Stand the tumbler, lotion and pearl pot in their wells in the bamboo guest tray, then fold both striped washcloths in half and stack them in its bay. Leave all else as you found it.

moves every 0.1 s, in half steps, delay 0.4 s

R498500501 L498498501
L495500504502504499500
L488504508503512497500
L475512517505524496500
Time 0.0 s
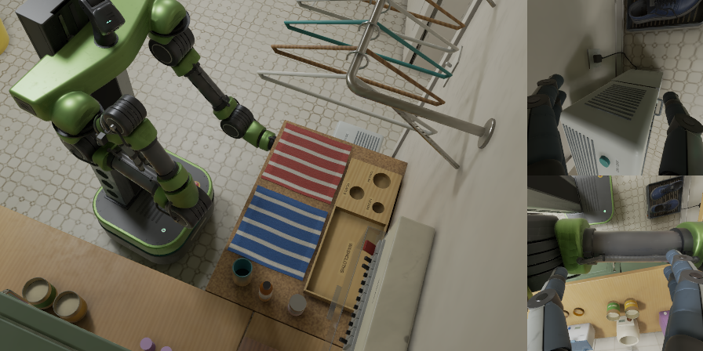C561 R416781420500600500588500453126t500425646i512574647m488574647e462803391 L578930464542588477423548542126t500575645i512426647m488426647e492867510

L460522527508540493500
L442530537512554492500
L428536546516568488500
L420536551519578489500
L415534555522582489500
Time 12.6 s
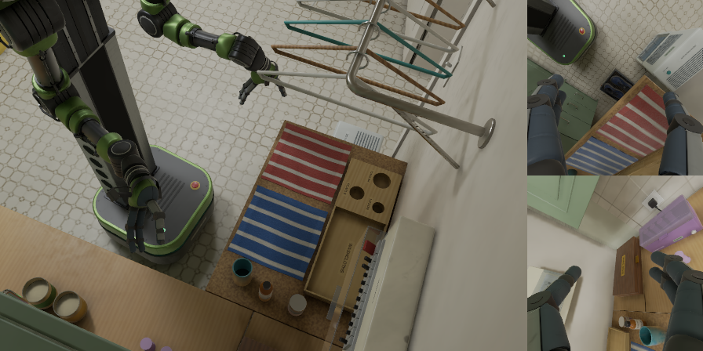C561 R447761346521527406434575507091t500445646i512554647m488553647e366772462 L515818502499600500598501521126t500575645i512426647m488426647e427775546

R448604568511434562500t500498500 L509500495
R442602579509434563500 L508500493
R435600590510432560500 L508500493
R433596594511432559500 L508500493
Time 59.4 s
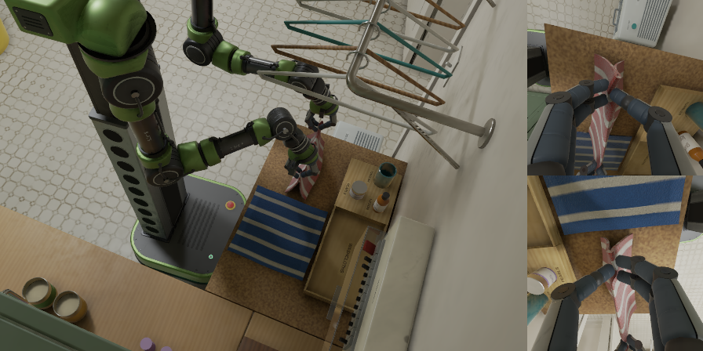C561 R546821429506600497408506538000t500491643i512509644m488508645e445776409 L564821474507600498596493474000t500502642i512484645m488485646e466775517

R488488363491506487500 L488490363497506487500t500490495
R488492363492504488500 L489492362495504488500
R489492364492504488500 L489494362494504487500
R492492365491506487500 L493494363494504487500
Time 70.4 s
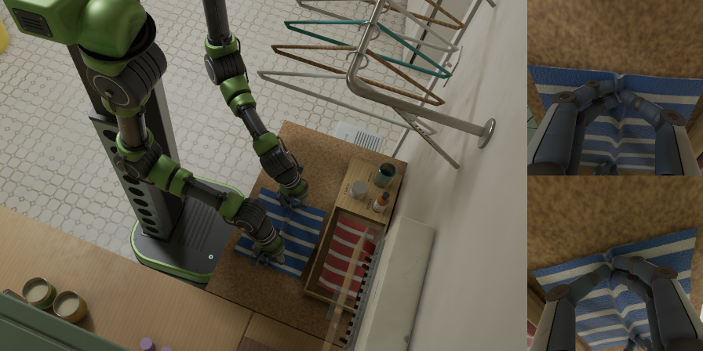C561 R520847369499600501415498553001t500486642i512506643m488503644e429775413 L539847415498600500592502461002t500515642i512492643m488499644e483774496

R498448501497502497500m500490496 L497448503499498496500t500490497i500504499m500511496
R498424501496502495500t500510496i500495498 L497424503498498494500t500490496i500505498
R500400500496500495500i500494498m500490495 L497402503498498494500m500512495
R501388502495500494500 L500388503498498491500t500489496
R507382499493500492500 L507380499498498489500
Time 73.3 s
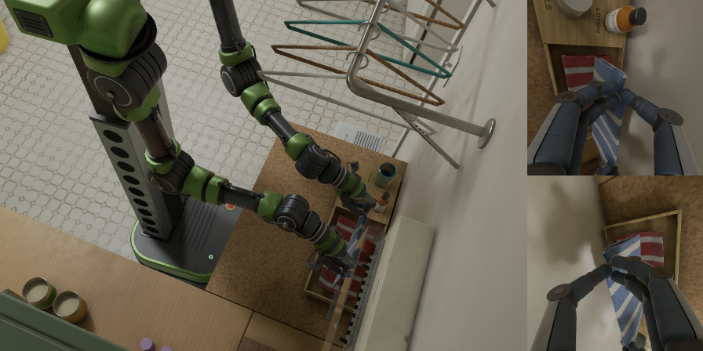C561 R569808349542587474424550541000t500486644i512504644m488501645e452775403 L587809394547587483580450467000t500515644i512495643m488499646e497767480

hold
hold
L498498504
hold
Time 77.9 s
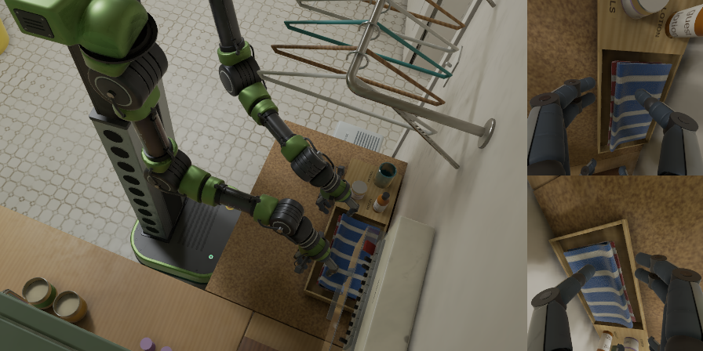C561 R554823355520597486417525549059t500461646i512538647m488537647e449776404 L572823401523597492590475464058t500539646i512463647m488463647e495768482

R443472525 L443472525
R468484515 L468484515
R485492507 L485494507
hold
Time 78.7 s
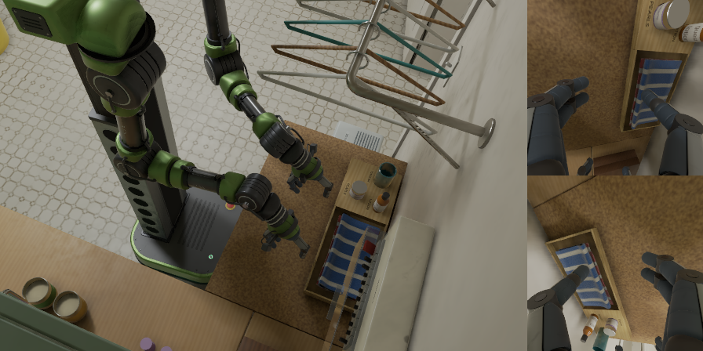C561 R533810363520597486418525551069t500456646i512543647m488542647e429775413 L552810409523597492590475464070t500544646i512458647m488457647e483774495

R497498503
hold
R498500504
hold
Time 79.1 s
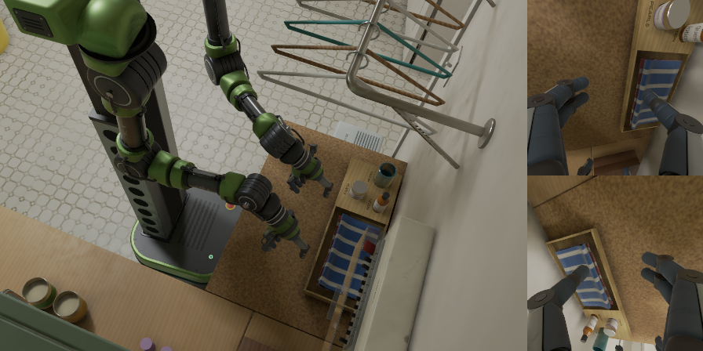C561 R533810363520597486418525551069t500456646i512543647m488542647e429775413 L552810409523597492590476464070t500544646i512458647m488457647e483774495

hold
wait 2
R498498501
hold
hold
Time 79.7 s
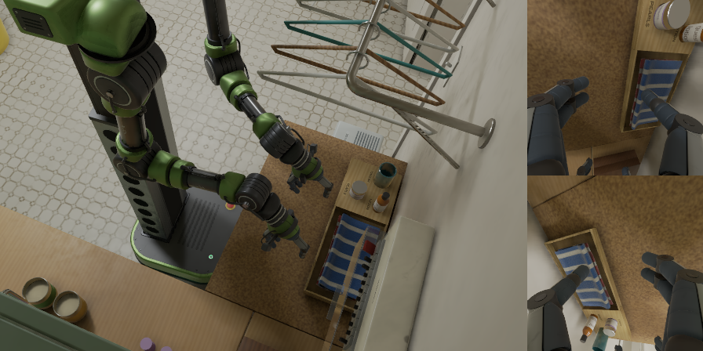C561 R533810363520597486418524551069t500456646i512543647m488542647e429775413 L552810409523597492590476464070t500544646i512458647m488457647e483774495

hold
hold
hold
hold
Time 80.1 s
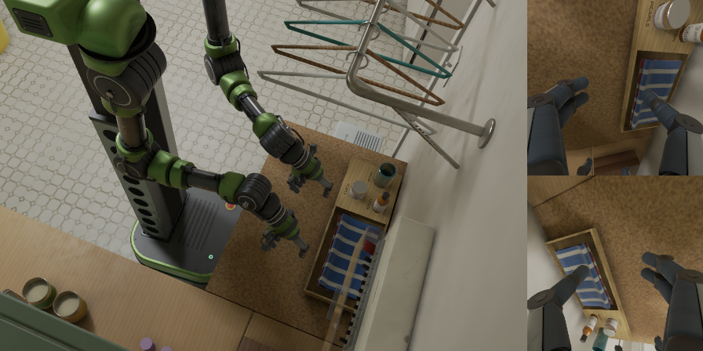C561 R533810364520597486418525551069t500456646i512543647m488542647e429775413 L552810409523597492590476464070t500544646i512458647m488457647e483774495

hold
hold
hold
hold
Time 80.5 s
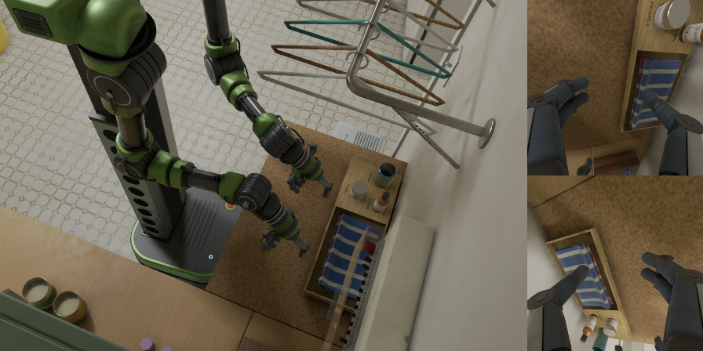C561 R533810363520597486418524551069t500456646i512543647m488542647e429775413 L552810409523597492590476464070t500544646i512458647m488457647e483774495

done
